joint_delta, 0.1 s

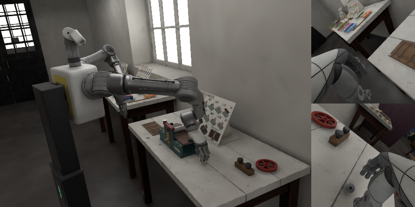R joints 66 59 -101 85 -113 82 -26, 517 -432 60, 0 0 -100, -26 -97 0, 58, tips 13 14 134, 25 88 135, 7 88 136, -12 88 131. L joints 96 47 -127 123 -122 77 -15, 453 278 163, 0 0 -100, -51 -86 0, 38, tips 14 -24 134, 25 -78 136, 6 -78 136, -11 -78 131. Torso joints 854. Base. Camera -387 -1289 794, 56 77 -31, 78 -61 -11

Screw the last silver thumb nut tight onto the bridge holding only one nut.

R491485501472493488495488t501507500i500493500m500492500r500493500 L500500500500500500499501t500500500i500500500m500499499r500499500 B500500500
